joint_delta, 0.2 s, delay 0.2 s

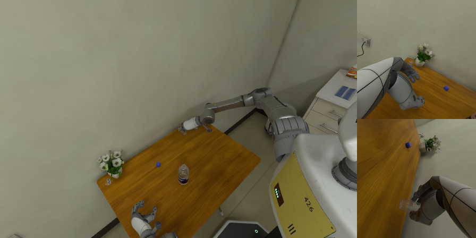R joints -21 74 -7 86 -112 11 138, 462 -666 85, 31 -54 -78, 88 47 2, 23, tips 15 30 134, 26 69 135, 7 70 135, -11 46 60. L joints 31 21 -50 92 47 -30 59, 621 -103 122, -19 -83 -52, -98 22 0, 46, tips 14 -20 134, 25 -81 135, 7 -82 135, -11 -44 71. Torso joints 747. Camera 456 247 1017, 4 -74 -67, -100 -5 0

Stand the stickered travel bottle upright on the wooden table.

R488269708556151600495485t500512497i499494498m500495498r500499500 L500500500500500500500501t500500500i500500500m500499501r500501500
